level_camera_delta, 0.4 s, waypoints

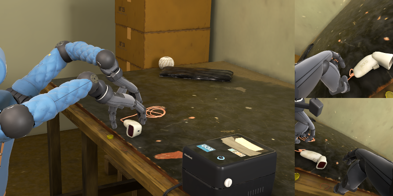R -58 573 1591, 16 96 24, 93 -23 28, 78, tips 16 0 123, 28 96 125, 6 93 124, -17 93 121. L -70 604 1815, -12 99 1, -89 -10 -45, 13, tips 17 -26 108, 26 -67 109, 6 -43 75, -13 -40 66. Camera 670, 1 29 96, 100 -2 0

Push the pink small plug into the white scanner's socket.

R491492457499510501498t500500500i500498500m500500500r500500500 L500489498t500500500i500500500m500500500r500500500
